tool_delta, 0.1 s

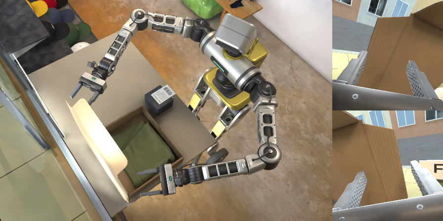R -313 1081 627, -44 0 -90, -90 0 44, 75. L -35 1077 264, -98 0 -17, -17 -14 98, 66. Base. Camera 1403, 5 88 47, 100 -5 0

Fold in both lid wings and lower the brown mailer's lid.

R500500500 L498491506497500510500 B500500500
